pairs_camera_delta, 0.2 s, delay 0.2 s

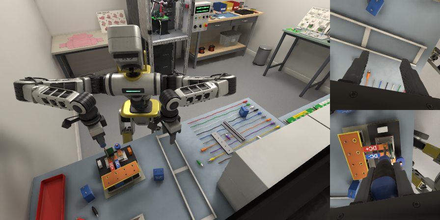R -279 127 687, 0 72 69, -55 -58 60, 29. L 16 116 701, 0 72 69, -48 -61 63, 55. Base. Camera 807, 0 -72 -69

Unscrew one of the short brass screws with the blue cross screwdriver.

R: position x=+0 y=+0 z=-1 rotation rx=-0.1 ry=+39.9 rz=+38.1 grip=-29 | L: position x=+0 y=+0 z=+0 | base forward=+0 left=+0 turn_left=+0.0
